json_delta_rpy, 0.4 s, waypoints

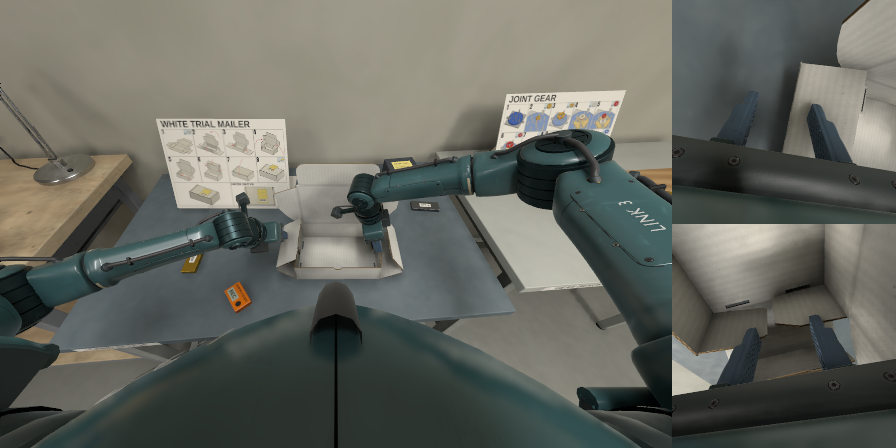R 490 -118 77, 9 -28 -96, 100 3 9, 52. L 491 178 88, 55 -11 -83, 2 -99 14, 53. Base. Head 0 50. Camera 105 0 601, 64 0 -76, 0 -100 0

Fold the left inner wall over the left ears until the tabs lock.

{"right": {"position": {"x": 0.5, "y": -1.4, "z": -11.1}, "rotation": {"roll": 1.2, "pitch": -4.3, "yaw": -0.2}}, "left": {"position": {"x": 0.7, "y": -62.2, "z": -3.7}, "rotation": {"roll": -1.9, "pitch": -0.1, "yaw": -0.5}, "grip": 0.56}}
